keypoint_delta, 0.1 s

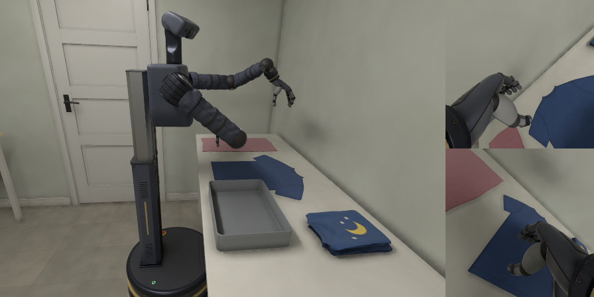R 31 454 1296, 0 100 0, 98 0 18, 66, tips 15 6 124, 21 87 126, 4 88 125, -12 88 122, -27 91 109. L 332 204 1273, 0 100 0, -100 0 4, 67, tips 15 -6 124, 21 -87 126, 4 -88 125, -12 -88 122, -27 -91 109. Base. Camera 592, 1 35 94, 100 -4 0

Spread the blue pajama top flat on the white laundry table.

R493507507520500504479500497t500512500i500489500m500488500r500488500l500486501 L498530531520500504478501492t500488500i500511500m500512500r500512500l500514501 B500500500
